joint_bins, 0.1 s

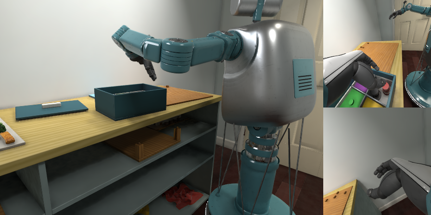R joints 7 67 20 119 86 -43 64, 537 -327 1011, 34 84 -43, 93 -37 0, 48, tips 15 15 124, 24 79 125, 6 78 125. L joints 126 112 -101 108 130 -88 -29, 311 427 952, -29 -38 -88, -78 63 -2, 19, tips 15 -23 124, 15 -71 125, 7 -43 72. Torso joints 197. Base. Camera -473 930 1068, 79 -55 -27, -57 -82 2

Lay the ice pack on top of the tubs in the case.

128 128 128 128 128 128 128 128 128 128 128 128 128 128 128 128 128 128 128 128 128 128 128 128 51 128 129 129 128 128 128 128 128 128 128 128 128 128
